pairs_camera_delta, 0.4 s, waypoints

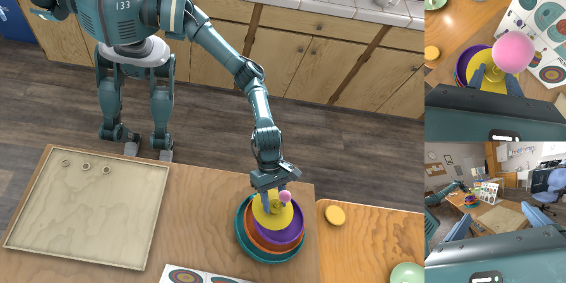R -657 -339 799, 61 74 -28, -76 46 -46, 110. L 179 182 816, 17 91 38, -91 29 -28, 43. Base. Camera 1790, 10 -50 -86

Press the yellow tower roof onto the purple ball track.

R: position x=+0 y=+0 z=+0 | L: position x=+37 y=+13 z=+12 rotation rx=+0.5 ry=-2.1 rz=-4.2 grip=-10
